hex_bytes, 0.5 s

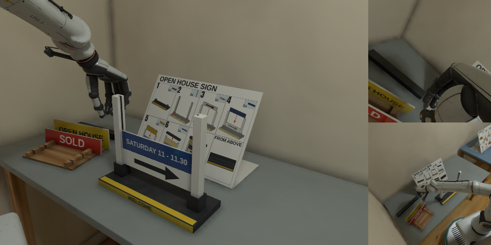R -264 304 944, 2 100 -1, 43 0 90, 13, tips 21 49 177, 30 84 178, 6 84 178, -18 85 173, -39 88 155. Base. Camera 467, 1 34 94, 100 -2 0

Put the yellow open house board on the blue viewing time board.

D0D8659887FC80D7A8E66800800800800800800800800800800800800800800800800800800
